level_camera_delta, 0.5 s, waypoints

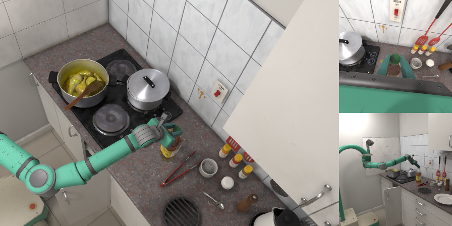R 231 1210 679, 58 64 51, 66 0 -75, 35. Camera 2394, 14 84 53, 99 -16 0

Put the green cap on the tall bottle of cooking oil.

R499504501500550501490
